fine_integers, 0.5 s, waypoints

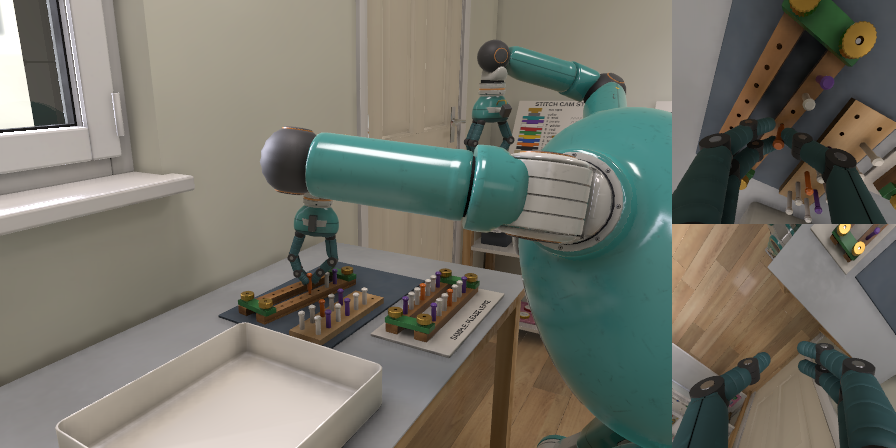R 348 -348 252, -1 0 -100, 68 74 -1, 29, tips 0 -24 145, 12 23 147, -12 23 147. L 551 100 59, 5 11 -99, -92 -39 -8, 3, tips 0 5 144, 12 -17 146, -12 -12 147. Base. Camera -55 900 445, 54 -80 -27, -83 -56 -2
34849,-34816,25240,-11376,-29224,116,2930,0,-2353,14524,1151,2256,14659,-1152,2318,14693,55149,9962,5919,-25261,16639,338,262,0,525,14435,1152,-1734,14648,-1151,-1160,14673,0,0,0

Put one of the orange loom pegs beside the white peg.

34844,-34796,25234,-11374,-29224,116,2957,0,-2293,14521,1152,2287,14667,-1152,2327,14688,55147,10010,5284,-25264,16635,342,0,0,-97,14151,1152,-1725,14653,-1152,-346,14322,1,-1,0
